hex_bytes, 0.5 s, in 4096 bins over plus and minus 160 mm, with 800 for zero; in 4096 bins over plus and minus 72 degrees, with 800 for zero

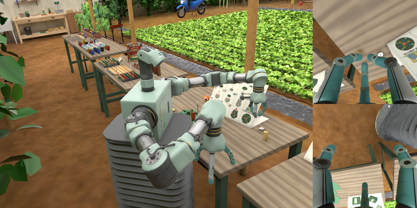R 160 665 824, 1 100 0, 28 0 96, 142, tips 0 -82 147, 71 41 147, -71 41 147. L 530 773 1409, 0 100 0, -47 0 88, 16, tips 0 16 147, 14 -8 147, -14 -8 146. Base. Camera 942, -4 42 91, 100 9 0

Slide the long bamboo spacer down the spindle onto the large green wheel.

8077FF7FD80080080000080080080080080080080080080076770B8C5800800800C398008A57FF88F7B28007727B3800800800800
